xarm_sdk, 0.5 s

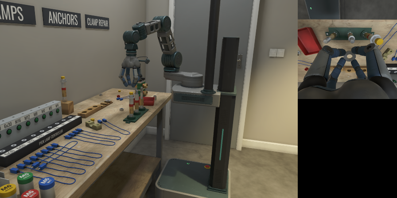R 363 333 184, 1 0 -100, 70 72 1, 30, tips 0 -20 156, 29 0 157, 0 30 157, -20 0 157. Base. Camera -162 1585 452, 30 -92 -26, -95 -32 1
arm.set_servo_cartesian([363.3, 333.2, 184.4, 179.6, 0.1, 135.9])
arm.set_gripper_position(160)
arm.move_thumb(0.0, -19.6, 156.4)
arm.move_index(29.4, 0.0, 156.7)
arm.move_middle(0.0, 29.7, 156.9)
arm.move_ring(-20.0, 0.0, 156.7)
base.move(0.0, 0.0, 0.0)

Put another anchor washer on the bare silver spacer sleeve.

arm.set_servo_cartesian([323.1, 341.2, 176.4, 179.9, 0.0, 136.0])
arm.set_gripper_position(83)
arm.move_thumb(0.0, -16.6, 155.5)
arm.move_index(20.4, 2.0, 153.7)
arm.move_middle(1.0, 19.6, 152.9)
arm.move_ring(-16.0, 2.0, 154.8)
base.move(0.2, 0.0, 0.0)
